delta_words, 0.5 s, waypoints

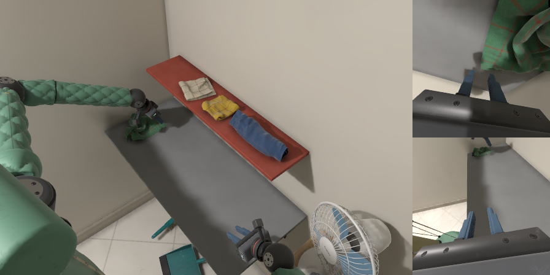R 97 1008 515, -53 53 66, 78 0 63, 28. L -239 1094 1171, 36 89 28, -69 5 72, 32. Base. Camera 1164, 0 72 69, 100 0 0

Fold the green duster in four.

R right 0 L right 19 down 50 away 26 tipnear 1 ccw 3 tipright 1 B500500500
